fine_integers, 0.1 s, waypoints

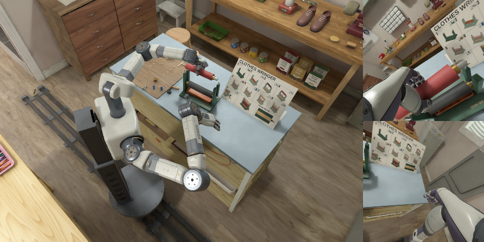R 463 -193 1151, 0 0 -100, 99 -17 0, 96, tips 15 -12 123, 21 106 124, 4 106 125, -13 107 122, -28 104 102. L 636 261 1090, 0 0 -100, -84 -54 0, 37, tips 15 -20 124, 21 -72 125, 4 -72 126, -13 -72 121, -28 -70 110. Base. Camera 55 -871 2293, 21 54 -81, 93 -37 0
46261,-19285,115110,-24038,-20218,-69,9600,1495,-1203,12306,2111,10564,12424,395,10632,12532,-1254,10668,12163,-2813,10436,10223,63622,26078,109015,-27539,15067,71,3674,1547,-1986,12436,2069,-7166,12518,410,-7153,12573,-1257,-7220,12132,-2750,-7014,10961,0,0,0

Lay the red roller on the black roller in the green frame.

46157,-19174,115218,-23922,-20317,-6,9600,1492,-1200,12307,2112,10562,12425,393,10631,12533,-1256,10666,12164,-2814,10435,10224,64475,24444,107815,-27516,15092,22,2184,1510,-5596,11181,2003,-5277,12002,415,-6009,12192,-1219,-6765,12062,-2722,-6874,10943,7,-24,3
